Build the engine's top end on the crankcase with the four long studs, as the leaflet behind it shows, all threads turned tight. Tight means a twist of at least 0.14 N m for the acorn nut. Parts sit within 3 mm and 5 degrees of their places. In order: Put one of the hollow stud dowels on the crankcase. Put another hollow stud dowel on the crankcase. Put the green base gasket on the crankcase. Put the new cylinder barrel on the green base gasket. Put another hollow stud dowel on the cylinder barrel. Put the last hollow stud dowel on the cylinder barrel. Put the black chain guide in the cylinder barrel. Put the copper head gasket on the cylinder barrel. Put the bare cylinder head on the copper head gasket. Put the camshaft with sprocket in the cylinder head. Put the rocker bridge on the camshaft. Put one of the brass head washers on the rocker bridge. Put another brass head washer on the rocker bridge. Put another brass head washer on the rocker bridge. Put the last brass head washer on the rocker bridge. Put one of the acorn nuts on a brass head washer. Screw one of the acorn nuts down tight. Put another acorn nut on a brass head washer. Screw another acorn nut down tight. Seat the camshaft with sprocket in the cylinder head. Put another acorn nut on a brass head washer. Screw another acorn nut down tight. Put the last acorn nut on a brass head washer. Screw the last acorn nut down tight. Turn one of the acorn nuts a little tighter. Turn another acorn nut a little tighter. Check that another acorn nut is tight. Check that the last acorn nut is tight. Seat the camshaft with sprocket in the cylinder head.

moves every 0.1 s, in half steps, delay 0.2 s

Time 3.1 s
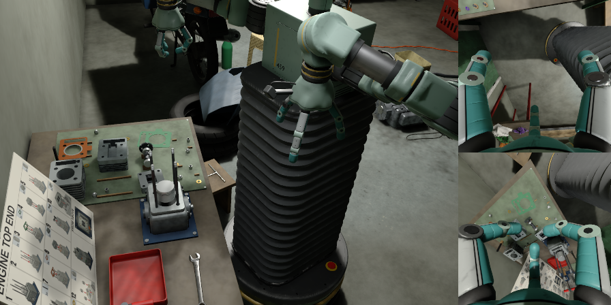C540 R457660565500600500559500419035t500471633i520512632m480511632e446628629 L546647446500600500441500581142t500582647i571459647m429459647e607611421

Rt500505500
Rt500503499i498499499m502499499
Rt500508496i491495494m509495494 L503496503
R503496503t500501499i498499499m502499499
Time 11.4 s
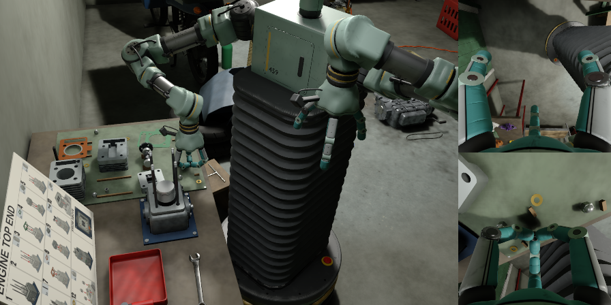C540 R474738523500600499576501565006t500490631i510505631m491506631e431670578 L558647442500600500428500570142t500582647i571459647m429459647e623611428

R482372454501502498500
R475372437
R471378426503502499500
R467384417503502499500
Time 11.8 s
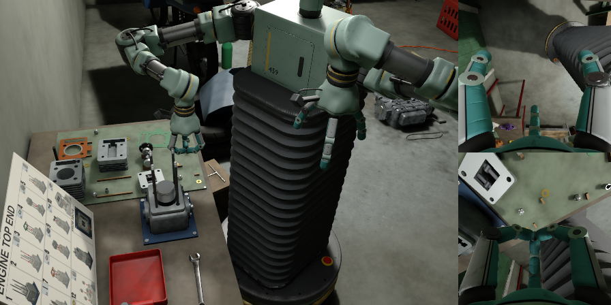C540 R471717517500600499577500564006t500490631i510505631m491506631e428658574 L558647442500600500428500570142t500582647i571459647m429459647e623611428

R463390411
R459398405500504500500
R459406400
R458416398500502500500
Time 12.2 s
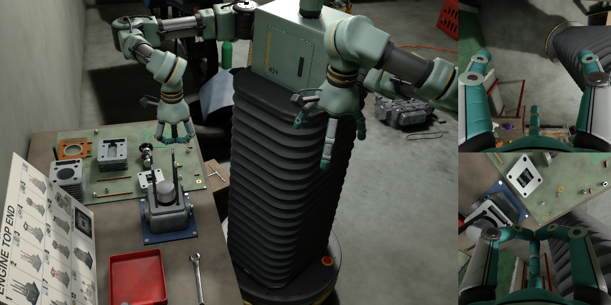C540 R465697501501600501578499563006t500490631i510505631m491506631e428644563 L558647442500600500428500570142t500582647i571459647m429459647e623611428

R459426400500502500500
R461446410
R468466424
R477492451
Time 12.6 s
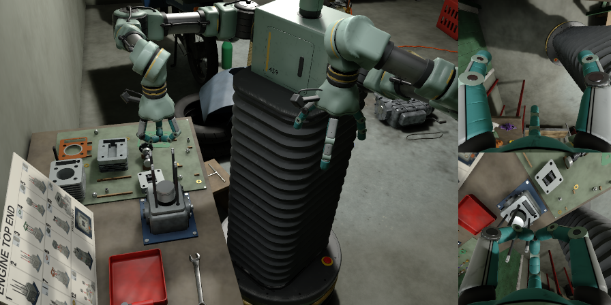C540 R457682482501600501579498562006t500490631i510505631m491506631e433631550 L558647442500600500428500570142t500582647i571459647m429459647e623611428

R487506476
R495512496
R499508502
hold
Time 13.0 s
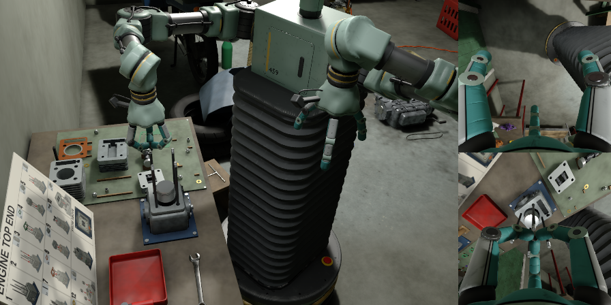C540 R453681473501600501579498562006t500490631i510505631m491506631e437628542 L558647441500600500428500570142t500582647i571459647m429459647e623611428

hold
hold
hold
hold
hold
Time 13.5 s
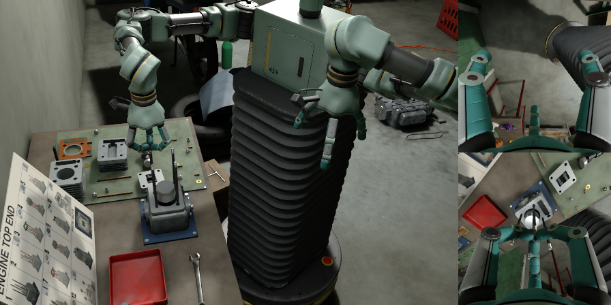C540 R453682473501600501579499562006t500490631i510505631m491506631e437628541 L558647441500600500428500570142t500582647i571459647m429459647e623611428

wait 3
R501500503
R500504504
R500506504499500497500
R498506504
R499504502500506500500
R501504503500514500500
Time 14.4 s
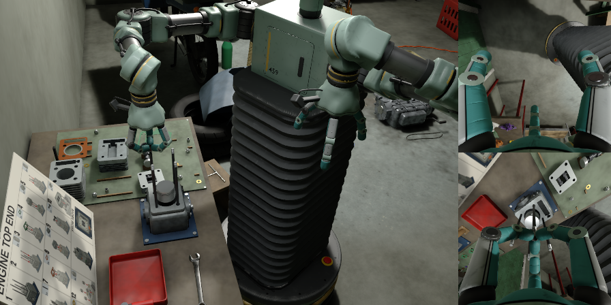C540 R453682473501600501579498562006t500490631i510505631m491506631e437629542 L558647441500600500428500570142t500582647i571459647m429459647e623611428

R501504503500524500500
R500504504500534500500
R498504504500540500500
R498506504500544500500
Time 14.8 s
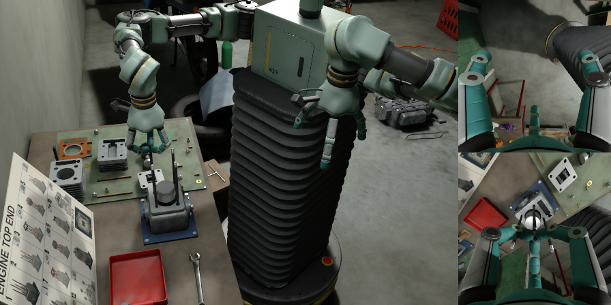C540 R453684473502600501583498555006t500490631i510505631m491506631e437630542 L558647442500600500428500570142t500582647i571459647m429459647e623611428

R499508502500544500500
R499510502500544500500
R499512502500544500500
R499514502500544500500
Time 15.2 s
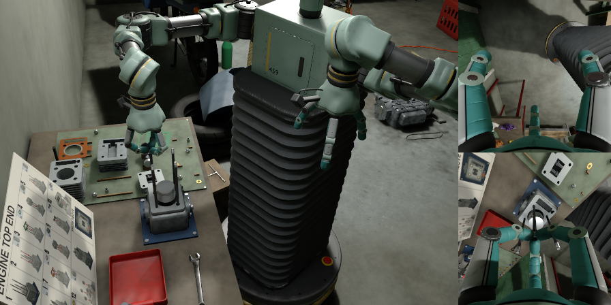C540 R453684473502600500595498532006t500490631i510505631m491506631e437632542 L558647442500600500428500570142t500582647i571459647m429459647e623611428

R498508504500542500500
R501508503500536500500
R501506503500524500500
R501502503500512500500
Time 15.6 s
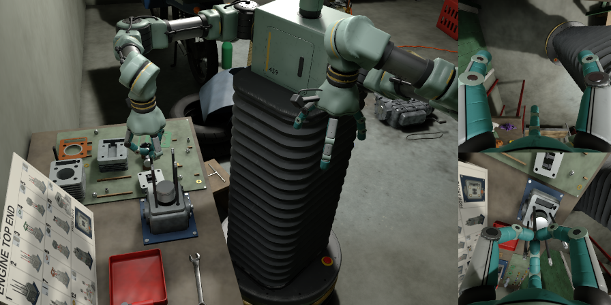C540 R453687473502600500600498505006t500490631i510505631m491506631e437636542 L558647442500600500428500570142t500582647i571459647m429459647e623611428

hold
Ri483492486m516490487
hold
hold
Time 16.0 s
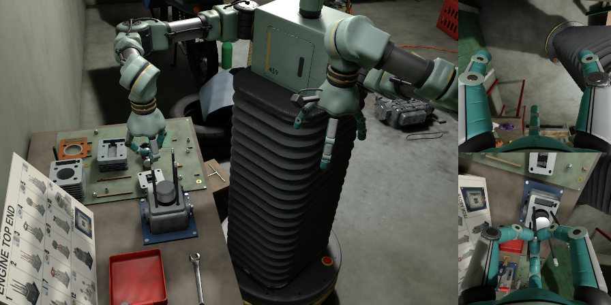C540 R453688473502600500600498494006t500490631i510505631m491506631e437637542 L558647442500600500428500570142t500582647i571459647m429459647e623611428

R499504502500492500500
R501512503499482502500
R501518503499476502500
R501524503500474500500
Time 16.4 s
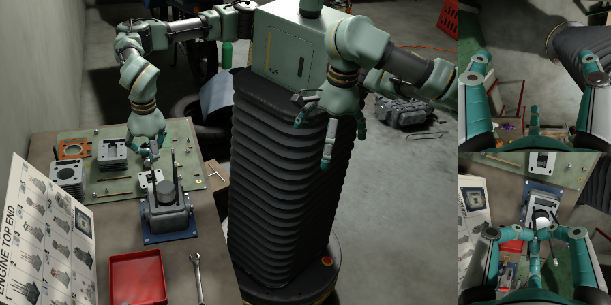C540 R453688473502600500600498495006t500490631i510506631m491506631e437637542 L558647442500600500428500570142t500582647i571459647m429459647e623611428

R501540503500480500500
R501556503
R501562503
R501554503
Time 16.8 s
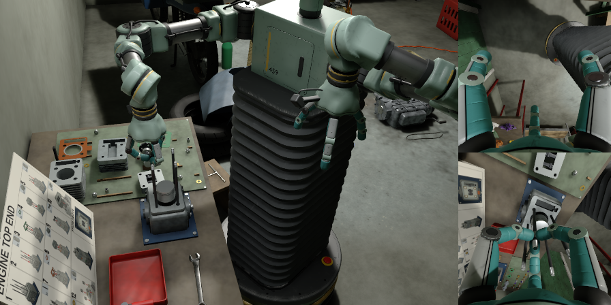C540 R453693473502600500600498510006t500490631i510505631m491506631e436639542 L558647442500600500428500570142t500582647i571459647m429459647e623611428

R501540503
R501526503
R501514503
R501506503
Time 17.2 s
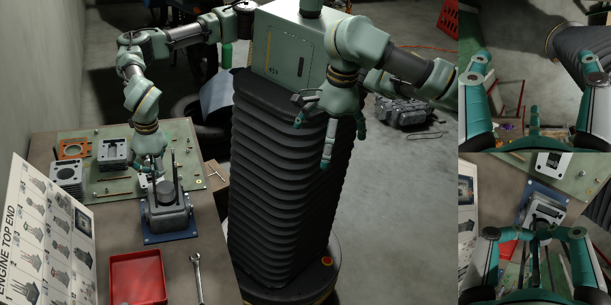C540 R453703473501600500599499511006t500490631i510505631m491506631e437646542 L558647442500600500428500570142t500582647i571459647m429459647e623611428

hold
hold
R501498503
hold
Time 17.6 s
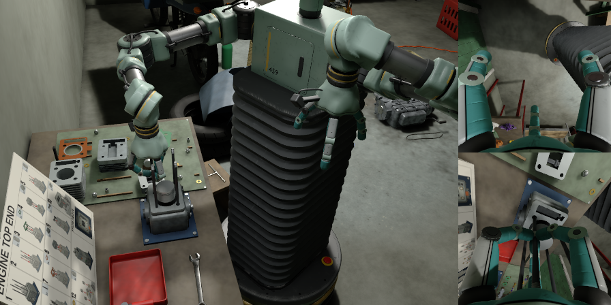C540 R453706473501600500599499511006t500490631i510505631m491506631e437647542 L558647442500600500428500570142t500582647i571459647m429459647e623611428

hold
Rt500506496i491496494m509494494
Rt500499500i499500500m501500500
Rt500498500i501501500m499501500
Rt500497500i503501500m498502500
Rt500497499i503502499m497502499
Rt500496500i503502500m496502500
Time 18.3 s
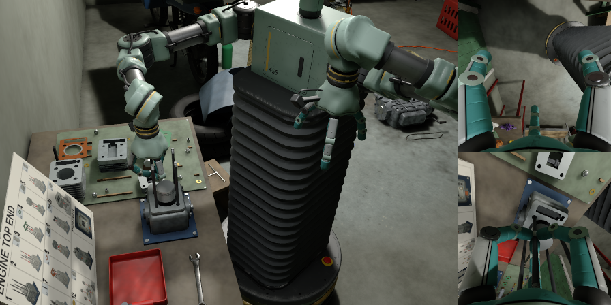C540 R453706473501600500599499511009t500488632i511506632m490506632e437647542 L558647441500600500428500570142t500582647i571459647m429459647e623611428

hold
Rt500497501i502501501
Ri502501501
Rt500499501m499500501
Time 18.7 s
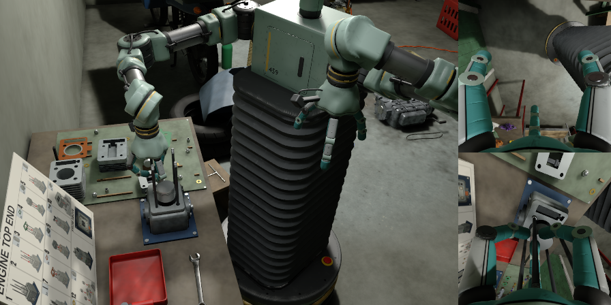C540 R453706473501600500599499511016t500484631i514508632m486508632e437647542 L558647441500600500428500570142t500582647i571459647m429459647e623611428

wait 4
R500484504
R501466503
R499434502
R498408504499500502500
